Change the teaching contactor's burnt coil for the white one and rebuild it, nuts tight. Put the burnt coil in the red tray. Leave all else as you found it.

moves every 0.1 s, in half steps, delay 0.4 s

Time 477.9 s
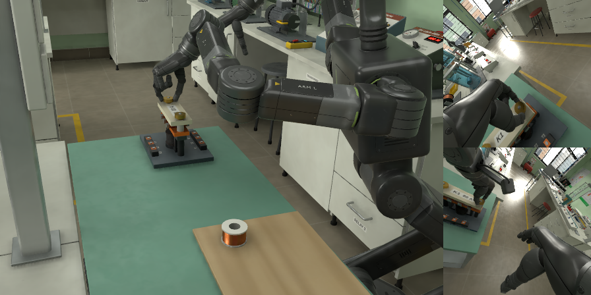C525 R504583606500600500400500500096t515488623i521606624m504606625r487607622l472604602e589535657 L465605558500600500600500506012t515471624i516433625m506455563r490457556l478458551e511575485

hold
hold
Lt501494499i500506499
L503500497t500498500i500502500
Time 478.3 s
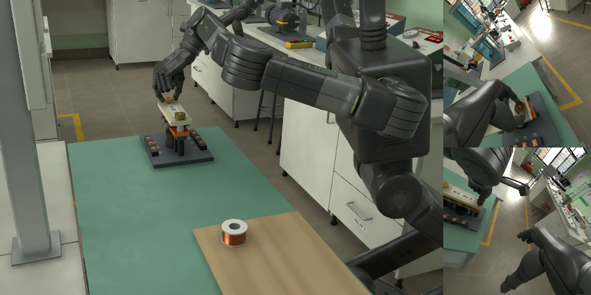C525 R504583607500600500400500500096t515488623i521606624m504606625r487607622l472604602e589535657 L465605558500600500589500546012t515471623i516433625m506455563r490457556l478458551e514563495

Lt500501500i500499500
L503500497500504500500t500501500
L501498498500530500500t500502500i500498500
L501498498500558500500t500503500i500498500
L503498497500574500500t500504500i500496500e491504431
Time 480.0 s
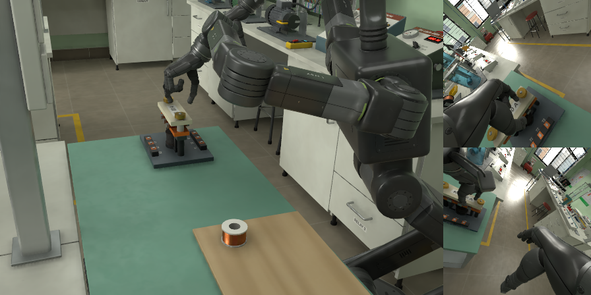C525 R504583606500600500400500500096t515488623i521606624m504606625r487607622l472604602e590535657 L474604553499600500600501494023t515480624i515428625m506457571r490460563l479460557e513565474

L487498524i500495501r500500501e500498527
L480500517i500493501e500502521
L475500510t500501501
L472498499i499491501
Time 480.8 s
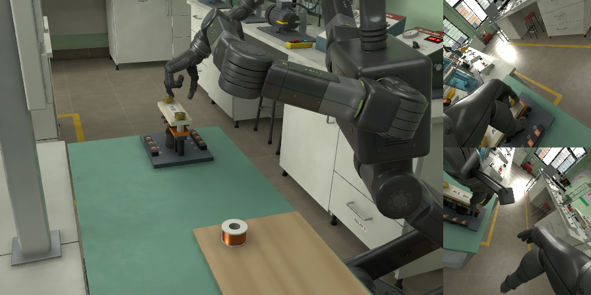C525 R504583607500600500400500500096t515488623i521606624m504606625r487607622l472604602e589535657 L472604563500600500600500493023t514481624i516428625m506457573r490460565l478460558e513564483

L511498469i500505500l500501501
L515496476i501506500
L520496483i501507499
L525498493i501507499
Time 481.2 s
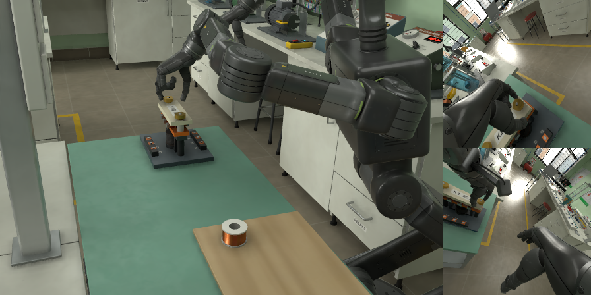C525 R504583606500600500400500500096t515488623i521606624m504606625r487607622l472604602e589535657 L468604558500600500600500493028t514481625i515420626m506457573r490460565l478460558e512565480

L527498500i501506499
L525496511
L521496518e501492517
L515498526i501504500e502492523
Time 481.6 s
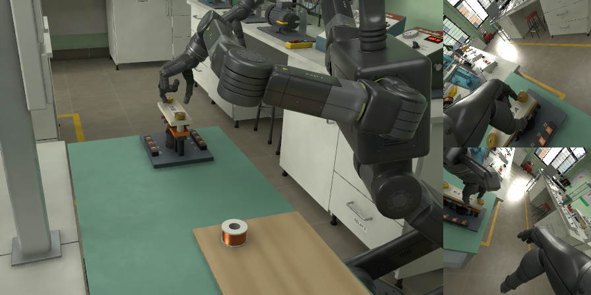C525 R504583606500600500400500500096t515488623i521606624m504606625r487607622l472604602e590535657 L471604554500600500600500494026t514481625i515424625m506457573r490460565l478461559e512565475

L506498529
L498498527i501498501
L490500521i501496501
L484498512
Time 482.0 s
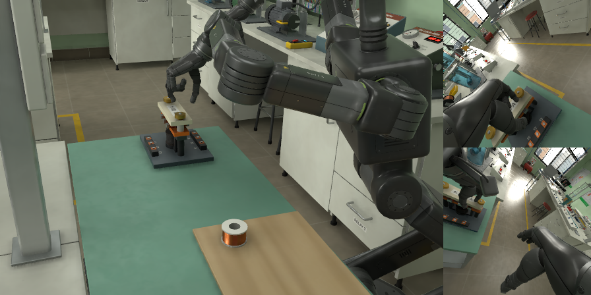C525 R504583606500600500400500500096t515488623i521606624m504606625r487607622l472604602e590535657 L475604556500600500600500494022t514481625i515430624m506457573r490460565l478461559e513564476

L478498504i500494501
L476498495i499492501
L475498486i498490501
L478498476i497490501
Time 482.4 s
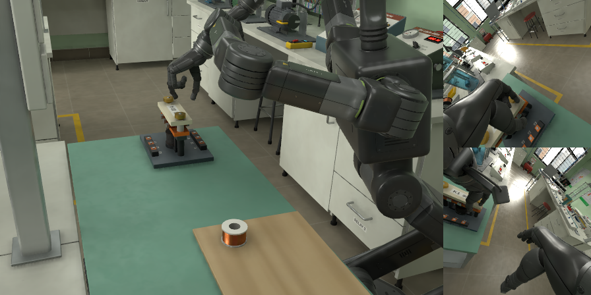C525 R504583607500600500400500500096t515488623i521606624m504606625r487607622l472604602e590535657 L474604561500600499600500493021t514481625i516432625m506457573r490460565l478461559e513564481

L485498468i497490500
L494498461
L506496466i498500499
L515496476i499503500
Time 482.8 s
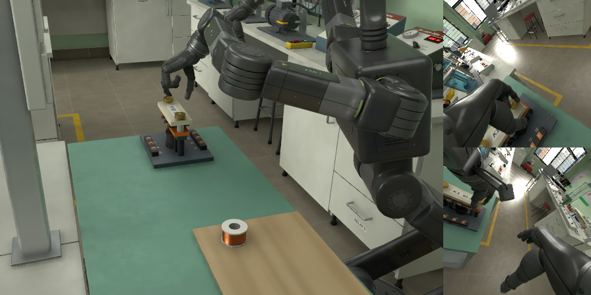C525 R504583607500600500400500500096t515488623i521606624m504606625r487607622l472604602e590535657 L469604562500600500600500492024t514481625i517426626m506457573r490460565l478461559e512565481

L522496484i500504500
L525498493i501505500
L524498500i501505500e503490497
L522498508i502506500
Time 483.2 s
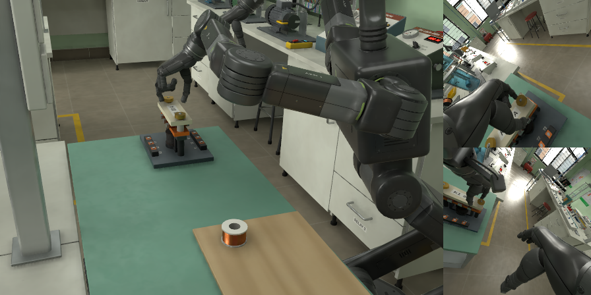C525 R504583606500600500400500500096t515488623i521606624m504606625r487607622l472604602e589535657 L469604555500600500600500493027t514481625i514420625m506457573r490460565l478461559e512565477

L522496517i502507500
L517498526i502507500
L511498533i503505500
L500498534i502501500m500499501
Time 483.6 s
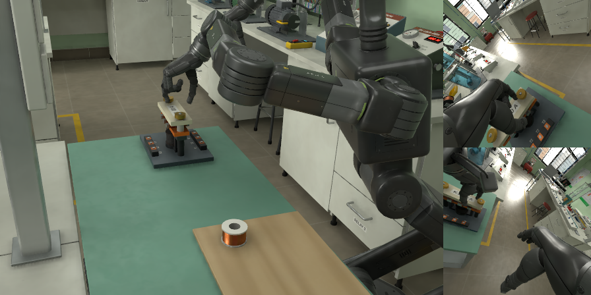C525 R504583606500600500400500500096t515488623i521606624m504606625r487607622l472604602e590535657 L473604554499600500600501494027t514481625i513422625m506457573r490460565l478461559e513564474

L489500525i501498500
L481500513i500497500
L479496503i499496501
L478496494i499494501
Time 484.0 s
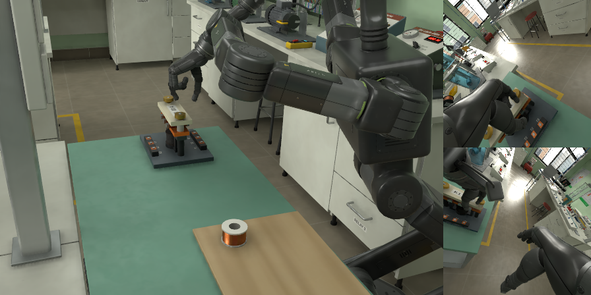C525 R504583606500600500400500500096t515488623i521606624m504606625r487607622l472604602e590535657 L475604559500600500600500494022t514481625i516431625m506457573r490460565l478461559e513563478

L479498487i498493501
L485498487i498492501
L491498486i497491501
Li497492500
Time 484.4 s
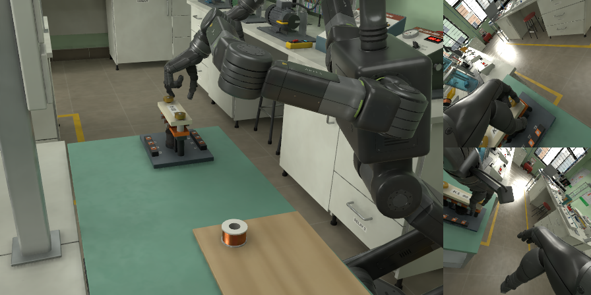C525 R504583606500600500400500500096t515488623i521606624m504606625r487607622l472604602e590535657 L472604562500600500600500493022t514481625i517431625m506456574r490460565l478461559e513564482

hold
hold
Li499502499
Li499503499
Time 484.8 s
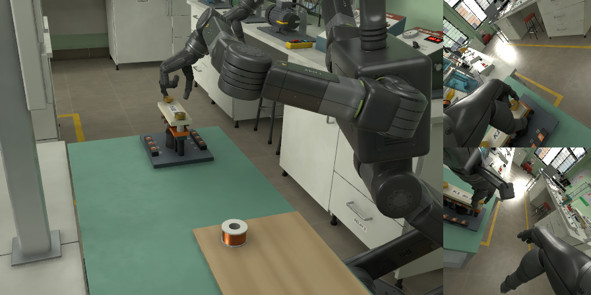C525 R504583607500600500400500500096t515488623i521606624m504606625r487607622l472604602e589535657 L469604561500600500600500493026t514481625i516424626m506456574r490460565l478461559e513564482

Li499505500
L501496490i499506500
L497496482i500507500
L498498475i500507499
L504498471i500508499
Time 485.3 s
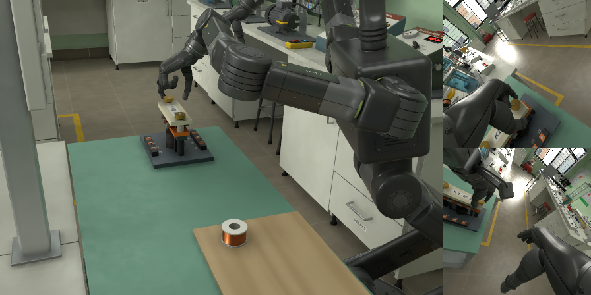C525 R504583606500600500400500500096t515488623i521606624m504606625r487607622l472604602e589535657 L469604561500600500600500493028t514481625i514420625m506456574r490460565l478461559e513564481

L511498472i500509499
L521496479i501509499
L526496485i501509499
L530496497i502509499e502490494
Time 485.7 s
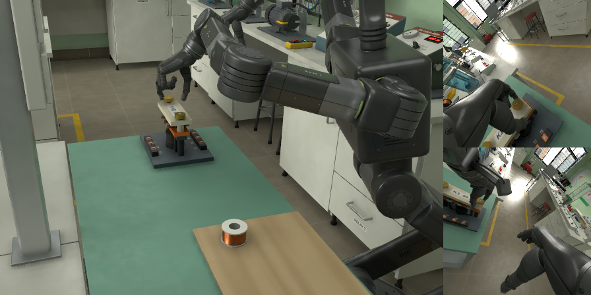C525 R504583606500600500400500500096t515488623i521606624m504606625r487607622l472604602e590535657 L468604558500600500600500493027t514481625i514421625m506456574r490460565l478461559e512565478

L529496506
L524496515i502507500
L520498523
L512500526i501501500
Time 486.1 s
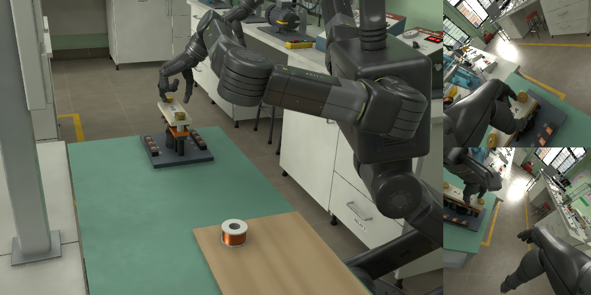C525 R504583606500600500400500500096t515488623i521606624m504606625r487607622l472604602e590535657 L471604554500600500600500494025t514481625i514425625m507456574r490460565l478461559e513564474

L503500527i501498501
L494498522i500495501
L487496515i499493501
L481498510i499493500
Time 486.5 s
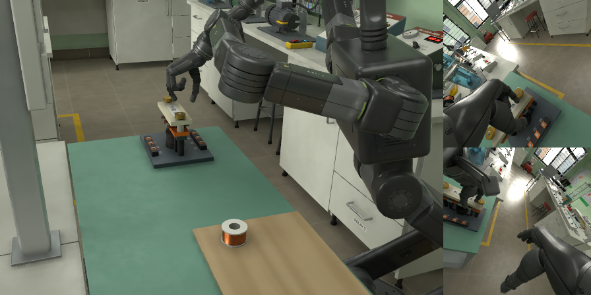C525 R504583606500600500400500500096t515488623i521606624m504606625r487607622l472604602e590535657 L475604557500600500600500494021t514481625i516433625m507456574r490460565l478461559e513563478

L477498502i498492500
L477498490i498491501
L477496480i498491501
L482496471i498492501
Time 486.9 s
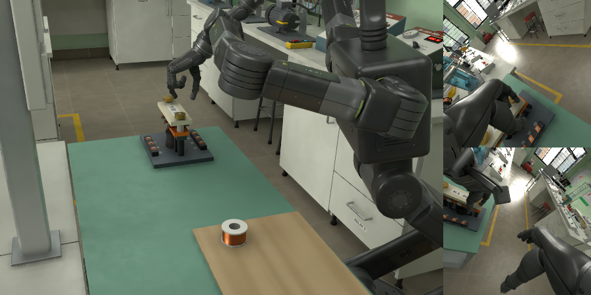C525 R504583606500600500400500500096t515488623i521606624m504606625r487607622l472604602e590535657 L473604562500600500600500493022t515481625i516432625m507456574r490460565l478461559e513564482

L490498465i498494500
L502498467
L512496474i499502499
L519496482i500503499
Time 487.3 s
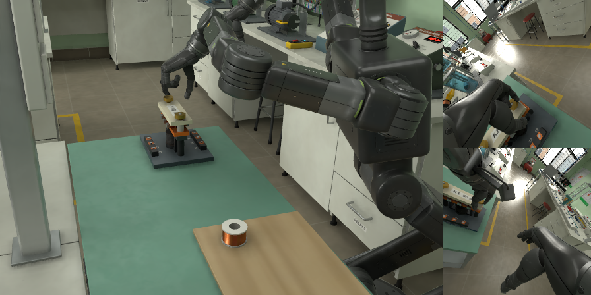C525 R504583607500600500400500500096t515488623i521606624m504606625r487607622l472604602e589535657 L469604562500600500600500492025t515481625i516426626m507456574r490460565l478461559e513564482

L523496488i500505500e502492489
L525496495i501505500e502490494
L526498504i502507500
L526498512i502509500
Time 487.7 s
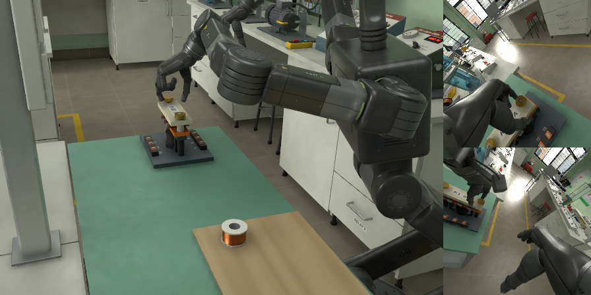C525 R504583606500600500400500500096t515488623i521606624m504606625r487607622l472604602e590535657 L469604555500600500600500493028t514481625i513420625m507456574r490460565l478461559e512565476

L520498523i503509500
L515498532i503508499
L506498539i503506499
L494500534
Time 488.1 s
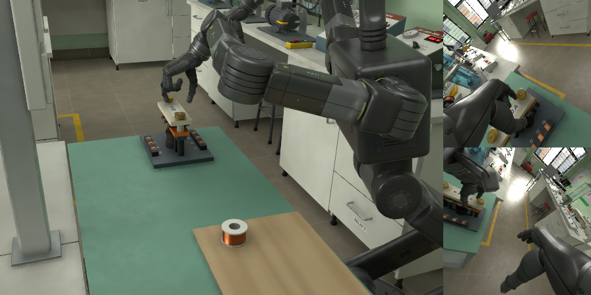C525 R504583606500600500400500500096t515488623i521606624m504606625r487607622l472604602e590535657 L473604554499600500600501494028t514481625i513420625m507456574r490460565l478461559e513564475

L486500519i500497501
L481498507i499496501
L479496497i499496501
L479496490r500500501
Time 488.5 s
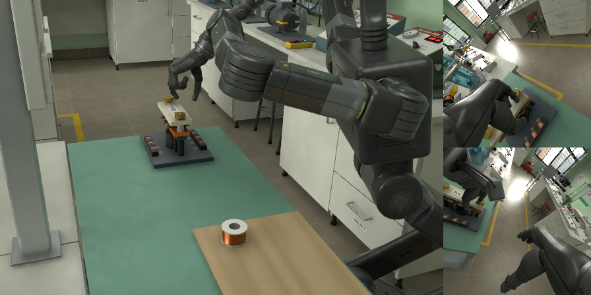C525 R504583607500600500400500500096t515488623i521606624m504606625r487607622l472604602e590535657 L475603560500600500600500494022t514481625i516431624m507456574r490460565l478461559e513563481

L479496482i498494501
L483498474i498493500
L489498464i497493500
L500498460i497496500
